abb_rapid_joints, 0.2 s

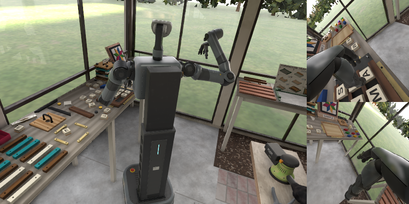R joints -27 73 70 125 93 -98 15, 361 -487 1296, 0 0 -100, 100 0 0, 96, tips 17 -13 122, 29 106 123, 6 107 125, -18 107 121. L joints 13 24 -24 111 30 -74 0, 551 121 930, -1 0 -100, -81 59 1, 45, tips 17 -16 124, 26 -77 125, 6 -77 125, -13 -40 65. Torso joints 746. Base. Camera -1075 324 1744, 83 -24 -51, -23 -97 8
T_ROB_R: MoveAbsJ [-26.5,72.7,69.8,125.5,92.9,-98.0,15.2], vmax, fine, tool0;
T_ROB_R: g_MoveTo 96.0;
T_ROB_R: Set_thumb [16.8,-12.7,121.9];
T_ROB_R: Set_index [29.1,106.0,123.5];
T_ROB_R: Set_middle [5.6,107.0,124.6];
T_ROB_R: Set_ring [-18.0,106.8,121.1];
T_ROB_L: MoveAbsJ [13.1,23.9,-23.9,110.6,29.5,-73.9,-0.3], vmax, fine, tool0;
T_ROB_L: g_MoveTo 44.6;
T_ROB_L: Set_thumb [16.7,-16.1,123.5];
T_ROB_L: Set_index [26.3,-76.9,124.6];
T_ROB_L: Set_middle [5.6,-77.5,124.8];
T_ROB_L: Set_ring [-13.1,-40.0,65.0];
Set_torso [745.5];
Set_base [0.0,0.0,0.0];

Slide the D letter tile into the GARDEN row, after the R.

T_ROB_L: MoveAbsJ [12.8,23.9,-24.0,111.5,29.0,-73.9,-0.2], vmax, fine, tool0;
T_ROB_L: g_MoveTo 44.8;
T_ROB_L: Set_thumb [16.6,-15.5,123.5];
T_ROB_L: Set_index [26.2,-77.1,124.6];
T_ROB_L: Set_middle [5.6,-76.9,124.8];
T_ROB_L: Set_ring [-13.3,-40.1,65.4];
Set_base [-0.2,0.0,0.0];
